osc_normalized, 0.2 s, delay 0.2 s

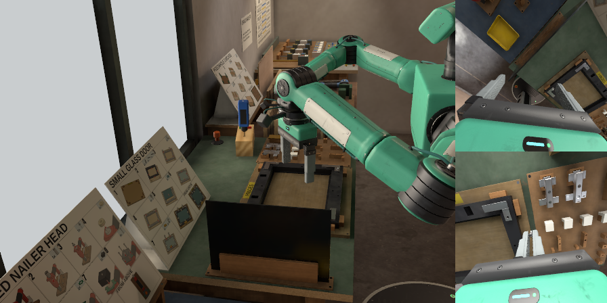R 578 -235 93, 0 -1 -100, 0 -100 1, 8. L 462 421 308, -1 0 -100, 56 -83 0, 110. Base. Camera 342 1461 821, 25 -88 -41, -97 -25 -6

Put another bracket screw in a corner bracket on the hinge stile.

[0.060, 0.100, -0.063, 0.001, 0.005, 0.000, 1.00, -0.001, 0.002, 0.000, 0.000, 0.000, 0.000, -1.00, 0.000, 0.000, 0.000]
